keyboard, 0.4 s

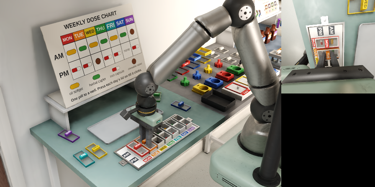R 13 726 909, -1 100 0, -70 -1 72, 17. Base. Camera 1616, 0 51 86, 100 1 0

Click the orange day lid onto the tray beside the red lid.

> f10
